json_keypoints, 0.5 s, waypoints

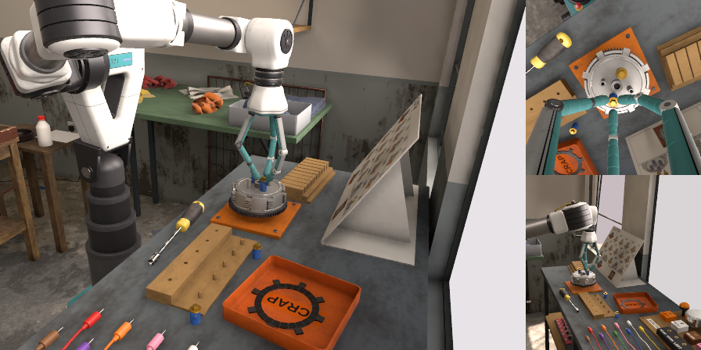R 509 -27 116, 0 0 -100, 82 57 0, 17, tips 0 -15 199, 13 7 199, -13 7 199. Base. Camera 848 -803 482, -37 84 -40, 91 42 4
{"arm": {"points": [508.9, -27.7, 236.5, 493.7, -37.6, 116.4, 523.8, -16.9, 116.5], "thumb": [0.0, -14.7, 199.4], "index": [12.6, 7.3, 199.4], "middle": [-13.0, 7.1, 199.2]}, "base": [0.0, 0.0, 0.000]}

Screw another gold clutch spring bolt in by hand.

{"arm": {"points": [509.1, -27.6, 236.2, 516.2, -44.8, 116.2, 501.5, -10.8, 116.2], "thumb": [0.0, -14.4, 199.7], "index": [12.4, 7.3, 199.4], "middle": [-13.3, 7.7, 199.6]}, "base": [0.0, -0.5, 0.000]}
